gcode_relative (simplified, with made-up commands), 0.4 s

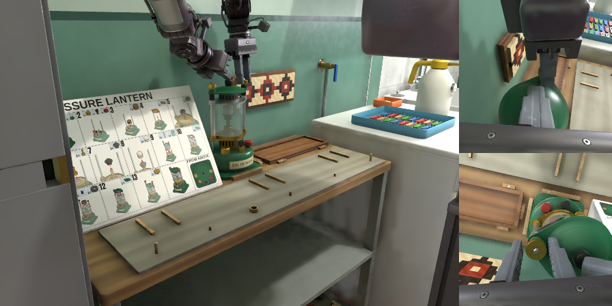R 585 -28 272, -12 -3 -99, -28 96 0, 32. L 586 38 291, 21 -85 -49, -97 -23 0, 0. Base. Camera -243 740 433, 72 -61 -33, -65 -76 0

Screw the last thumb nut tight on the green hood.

T1 G91 G1 X-0.4 Y-0.2 Z0.0 A-0.1 B0.1 C8.5 S32.4
